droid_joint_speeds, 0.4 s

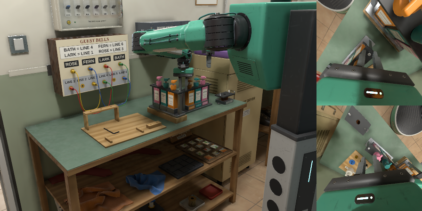R joints 78 19 -75 71 -104 96 160, 702 -95 258, -1 0 -100, -94 34 1, 22. L joints 81 28 -99 87 -97 76 -157, 627 117 153, 0 0 -100, 61 79 0, 22. Torso joints 751. Base. Camera -809 821 594, 88 -33 -32, -36 -93 -2

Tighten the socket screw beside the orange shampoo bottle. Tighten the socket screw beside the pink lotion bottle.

[0.00, 0.00, 0.00, 0.01, 0.00, 0.00, 0.01, 0.80, 0.18, 0.04, 0.02, 0.10, 0.14, 0.12, 0.03, 0.80, 0.001, 0.000, 0.000, 0.000]
